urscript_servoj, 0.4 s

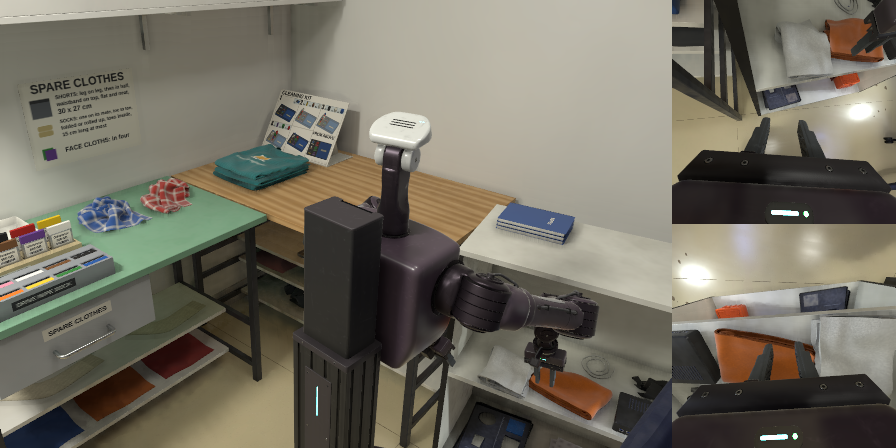R joints 69 25 -102 55 -56 -14 -71, 592 -222 505, 16 -10 -98, -19 97 -13, 31. L joints 79 18 -126 113 -41 -58 -14, 388 10 572, 54 -16 -82, -12 -99 11, 39. Torso joints 531. Base. Camera -824 -663 1661, 66 62 -43, 69 -72 2
servoj([1.1992, 0.4320, -1.7827, 0.9672, -0.9846, -0.2506, -1.2366]) # right
rq_move(184) # right
servoj([1.3767, 0.3071, -2.2009, 1.9769, -0.7101, -1.0066, -0.2500]) # left
rq_move(164) # left
set_torso([0.531])
set_base([0.000, 0.000, 0.0000])

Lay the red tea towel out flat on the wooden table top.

servoj([1.1980, 0.4279, -1.7835, 0.9587, -0.9832, -0.2472, -1.2396]) # right
servoj([1.3768, 0.3063, -2.2019, 1.9739, -0.7072, -1.0035, -0.2522]) # left
set_base([-0.099, 0.018, 0.0331])
